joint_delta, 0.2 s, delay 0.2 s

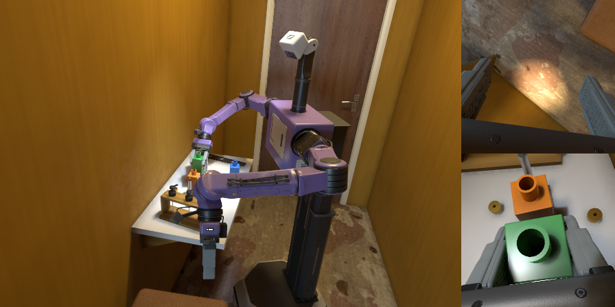R joints 78 80 83 121 96 41 -50, 464 -194 153, 29 65 -70, 91 -42 0, 54. L joints 137 74 39 86 42 103 -29, 501 610 256, 6 46 -89, -7 -88 -46, 94. Torso joints 814. Base. Camera 581 1222 879, -18 -89 -43, -98 17 5

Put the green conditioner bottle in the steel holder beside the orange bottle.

R478483506481524504453490 L499499500499501500500500 B500500500
